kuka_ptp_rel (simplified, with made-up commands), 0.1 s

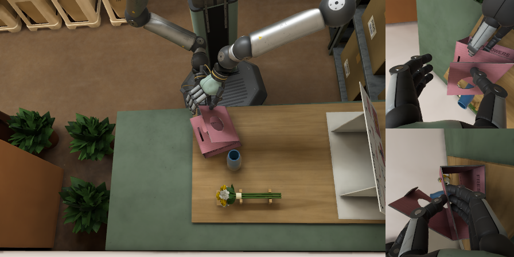R joints -11 22 -58 94 67 -5 -158, 450 -169 906, 97 -15 -20, -19 5 -98, 0, tips 0 -13 145, 23 2 144, 0 4 145, -23 6 146. L joints 82 10 -111 105 -32 -31 90, 458 -175 1018, 31 -55 -77, -9 79 -60, 77, tips 0 52 145, 23 -43 147, 0 -42 147, -23 -43 147. Torso joints 905. Base. Camera 980 -184 2176, -36 -3 -93, 21 97 -11

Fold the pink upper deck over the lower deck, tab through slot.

L: GRIP(80.5)
L: SET_thumb({thumb_x 0.0, thumb_y 1.8, thumb_z 0.0})
